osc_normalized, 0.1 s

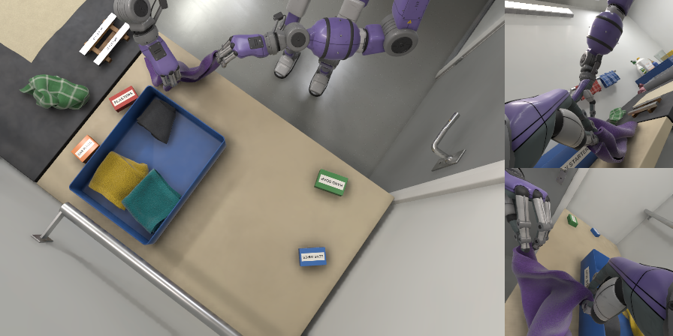R 559 -262 116, 12 3 -99, 46 89 8, 1, tips 16 44 121, 21 60 125, 3 59 125, -12 55 122. L 441 -165 104, 50 -56 -66, -45 49 -75, 0, tips 17 -41 125, 22 -52 126, 3 -50 125, -12 -43 120. Base. Camera 844 152 1302, -13 -7 -99, -47 88 0

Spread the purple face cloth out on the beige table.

[0.000, 0.000, 0.000, 0.000, 0.000, 0.000, 1.00, 0.000, 0.000, 0.000, 0.000, 0.000, 0.000, 0.000, 0.000, 0.000, 0.000, 0.000, 0.000, 0.002, 0.002, -0.001, 0.005, 0.004, 0.003, 1.00, 0.000, 0.000, 0.000, 0.000, 0.000, 0.000, 0.000, 0.000, 0.000, 0.000, 0.000, 0.000, 0.000, 0.000, 0.000]
